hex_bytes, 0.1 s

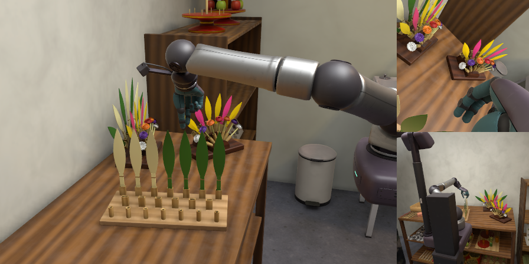R -44 361 1031, 0 100 1, 9 -1 100, 20, tips 15 29 124, 24 64 125, 6 65 125, -10 40 67, -22 39 60. Base. Camera 619, 0 35 94, 100 1 0

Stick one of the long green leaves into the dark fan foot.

7FE7F98AE80B805800CA5800800800800800800800800800800800800800800800800800800
